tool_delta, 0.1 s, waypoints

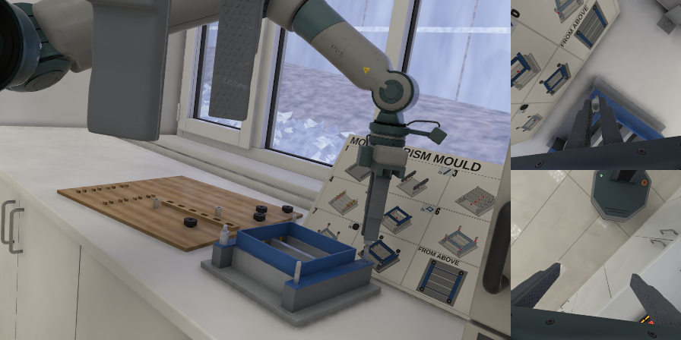R -30 14 232, 0 100 0, 21 0 98, 128. L 247 245 808, 0 100 0, -4 0 -100, 14. Base. Camera 361, 2 19 98, 99 -13 0

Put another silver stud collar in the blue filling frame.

R500500500500500500500 L499501506501500500486
